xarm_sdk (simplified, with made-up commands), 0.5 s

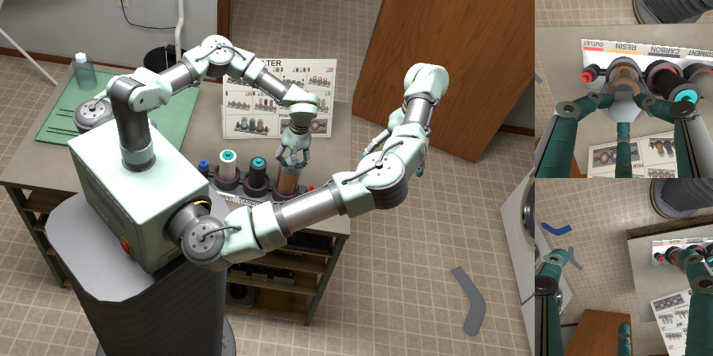R 599 -286 435, 0 0 -100, 0 100 0, 142, tips 0 -82 147, 71 41 147, -71 41 147. L 542 -7 187, 0 0 -100, -93 36 0, 31, tips 0 24 146, 20 -12 146, -20 -12 146. Base. Camera -267 -609 1321, 48 41 -78, 73 -68 9
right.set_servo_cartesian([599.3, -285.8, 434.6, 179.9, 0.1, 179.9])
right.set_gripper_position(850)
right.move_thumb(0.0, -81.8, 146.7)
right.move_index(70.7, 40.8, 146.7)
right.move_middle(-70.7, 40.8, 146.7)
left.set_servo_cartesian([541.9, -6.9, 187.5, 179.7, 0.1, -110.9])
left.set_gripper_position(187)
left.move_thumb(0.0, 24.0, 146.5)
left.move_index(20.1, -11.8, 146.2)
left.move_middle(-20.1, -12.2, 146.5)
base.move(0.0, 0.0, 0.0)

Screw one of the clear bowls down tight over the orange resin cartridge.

right.set_servo_cartesian([599.4, -285.9, 434.6, 179.9, 0.1, 179.9])
left.set_servo_cartesian([542.0, -7.2, 187.8, 179.7, 0.1, -110.8])
left.set_gripper_position(285)
left.move_thumb(0.0, 32.7, 146.8)
left.move_index(27.1, -15.7, 146.3)
left.move_middle(-28.1, -16.1, 146.7)
base.move(0.1, 0.0, 0.0)
